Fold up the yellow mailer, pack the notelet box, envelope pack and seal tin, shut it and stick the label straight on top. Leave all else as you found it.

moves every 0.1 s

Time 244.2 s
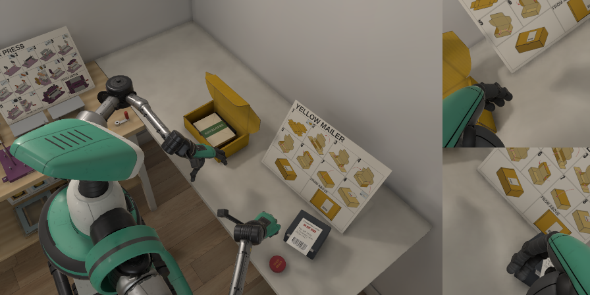C552 R527779380500600500561500579032t514523624i524570626m506570625r490540566l479538559e487732280 L485781441506599486416498446096t515521618i521385619m504385620r487384616l472387596e405737500

R514507488500515500500t501491500i500510500m500509500
R516509486500518500500t500486500i500514500m500514500
R516509486500517500500t500484500i500516500m500516500
R516508485500517500500t500483500i500517500m500517500
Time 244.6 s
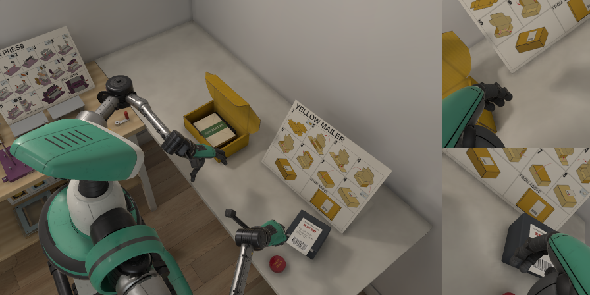C552 R533782376500600500576500565055t515512624i524582626m506582625r490540566l479538559e486732279 L485781441506599486416498446096t515521618i521385619m504385620r487384616l472387596e405737500

R516508485499518500500
R516509486499518500500
R515510487500517499500
R512512489500515499500
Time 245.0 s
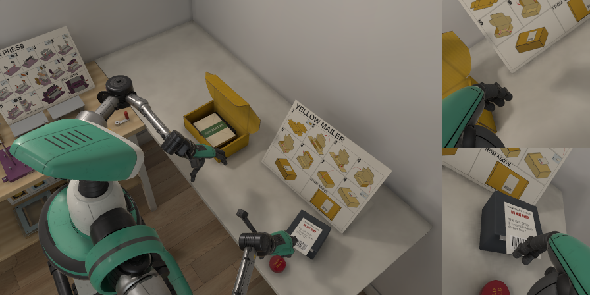C552 R541787369500600501592500540084t515498624i524597626m506596625r490540566l479538559e486733279 L485781441506599486416498446096t515521618i521385619m504385620r487384616l472387596e405737500

R510515491499513500500
R506519494499511500500
R503522497500510500500
R501524499500509500500
